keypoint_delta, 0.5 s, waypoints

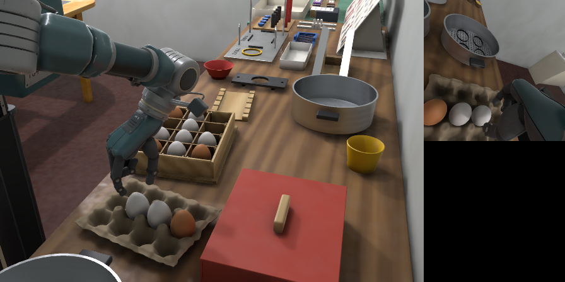R -141 477 659, 0 100 1, -80 1 -60, 25, tips 15 19 125, 15 75 125, 7 44 74, -10 40 66, -22 39 59. Base. Camera 566, 0 50 86, 100 0 0

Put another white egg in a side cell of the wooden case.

R499508500497500496505500500t500500500i500500500m500500500r500500500l500500501 B500500500
